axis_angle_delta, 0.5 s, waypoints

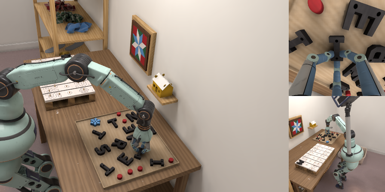R 497 -390 22, 0 0 -100, -21 98 0, 16, tips 0 -15 146, 13 7 146, -15 9 147. Base. Camera -41 -1250 1077, 42 70 -58, 88 -46 9

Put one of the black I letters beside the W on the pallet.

position: -0.1 0.9 3.3; rotation: 0.01 0.00 -1.00 0.5; gripper: 0.1; thumb: 0.0 0.7 -0.3; index: -0.7 -0.3 -0.4; middle: 1.0 -0.7 -0.5
